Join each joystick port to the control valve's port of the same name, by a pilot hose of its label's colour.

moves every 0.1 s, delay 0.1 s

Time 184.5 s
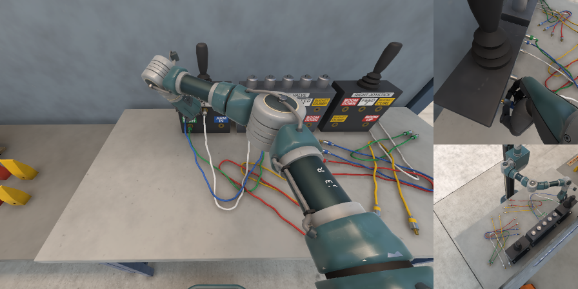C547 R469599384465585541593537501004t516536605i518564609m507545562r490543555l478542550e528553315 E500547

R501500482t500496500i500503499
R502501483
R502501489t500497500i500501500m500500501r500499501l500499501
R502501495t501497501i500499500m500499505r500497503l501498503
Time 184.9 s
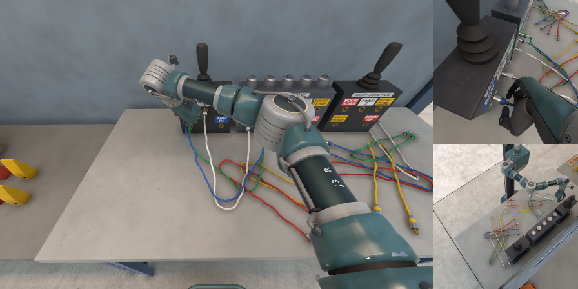C547 R470599378465585541593537501009t516532605i518567608m507545562r490543555l478542550e532554316 E500547

Rm500498507r500498506l501498505
Rt501498501m500498507l500499503
Rm500499507r500500503l500499505
Rr500500505
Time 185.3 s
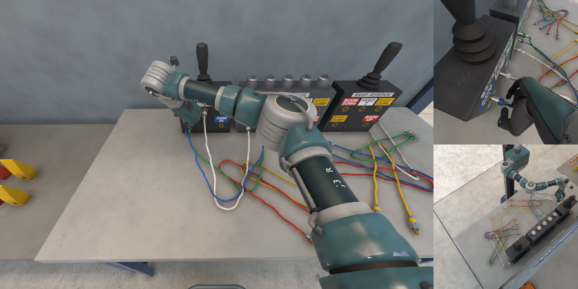C547 R470600377465585541593537501010t517529606i518566607m507543570r490541561l478540555e533554316 E500547

Rt501502500i500498500m500501504r500500505l501499505
Rt501505500i501495500r500500504
hold
Ri500495500
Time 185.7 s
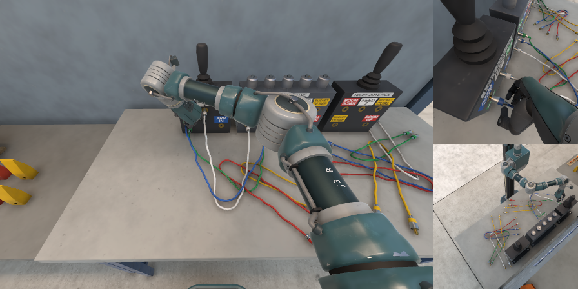C547 R470600377465585540593537501006t518532606i518563608m507544574r490540566l479539560e533554316 E500547

Ri500495500
Rt500501500i500495500
Rt500501500i501495500
Rt500503500i501495500
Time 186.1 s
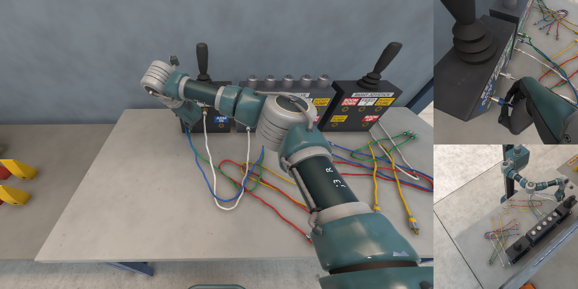C547 R470600377465585540593537501001t518534606i518557608m507544575r490540566l479539560e533554316 E500547

Ri500501500
Rt501503498i501496497m500500499l500500499
Rt501511493i502488492m500500497r500500497l500500498
Rt502512492i503486491l501500497
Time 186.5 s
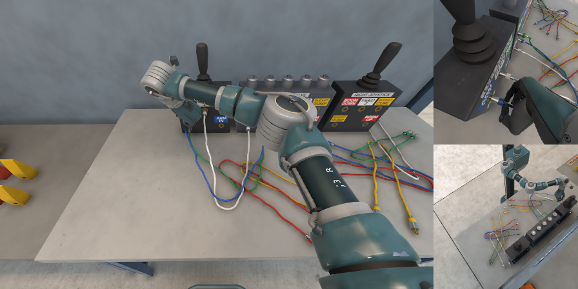C547 R470600377465585540593537501000t518536606i519556607m507544574r490540566l479539560e533554316 E500547

Rt501511494i501488493m500500497r500500497
Rt501513493i502486492m500500497r500500497l501501497
Rt501511495i502488494m500500497r500500497
Rt501513492i501486491m500500497l500500498
